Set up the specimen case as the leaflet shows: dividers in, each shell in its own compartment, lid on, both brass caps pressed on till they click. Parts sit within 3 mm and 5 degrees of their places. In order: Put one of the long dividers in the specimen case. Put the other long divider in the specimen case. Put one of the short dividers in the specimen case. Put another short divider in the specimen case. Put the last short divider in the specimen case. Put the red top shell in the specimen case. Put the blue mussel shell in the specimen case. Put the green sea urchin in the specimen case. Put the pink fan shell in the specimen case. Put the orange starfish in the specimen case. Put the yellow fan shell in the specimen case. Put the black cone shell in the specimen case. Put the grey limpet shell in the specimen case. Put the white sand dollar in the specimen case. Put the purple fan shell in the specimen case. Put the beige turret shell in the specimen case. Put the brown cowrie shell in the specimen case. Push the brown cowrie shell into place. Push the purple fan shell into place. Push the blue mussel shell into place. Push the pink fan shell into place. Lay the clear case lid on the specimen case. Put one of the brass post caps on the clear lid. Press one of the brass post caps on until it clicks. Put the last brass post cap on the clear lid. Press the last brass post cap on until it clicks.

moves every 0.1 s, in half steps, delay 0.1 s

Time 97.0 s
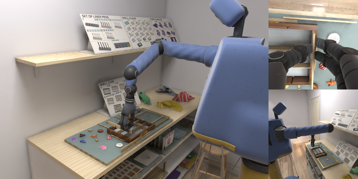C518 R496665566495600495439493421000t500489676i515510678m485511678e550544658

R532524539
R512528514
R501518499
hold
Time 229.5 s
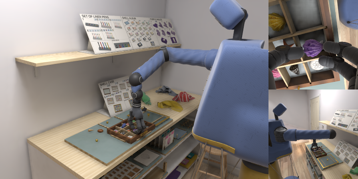C518 R508679581500600500556500417031t500471659i515527661m485521659e561558667

Rt500496500i500504500m500504500
Rt500493500i500507500m500511501
Rt500495500
Ri500503499m500508501
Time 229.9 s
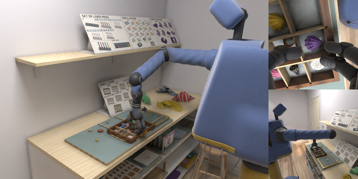C518 R508679581500600500556500417039t500467659i515531661m485526659e561558667

hold
hold
R500484497t500508499i500493499m500491500
R494470497501494501500t500511500i500488500m500488500
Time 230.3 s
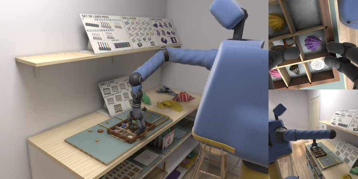C518 R508679581500600500556500417047t500464659i515534660m485533660e561558667

R472460501503470500500t500510500i500488500e471398478
R448458505504444499500t500504500i500495500m500495500
R427468507506424497500t500501500i500496500m500497500
R424492507506416497500t500501500
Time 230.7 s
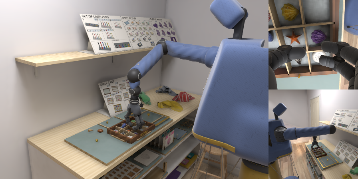C518 R502672582500600501572501431026t500474659i515523660m485522660e555543663

R421496510507412498500t500502500e458472460
R421496510506412500500t500500499e458468454
R420496509507412501500t500504498i500496499m500496499e464470460
R422498509507412504500t500502499i500499499m500499499e470478465
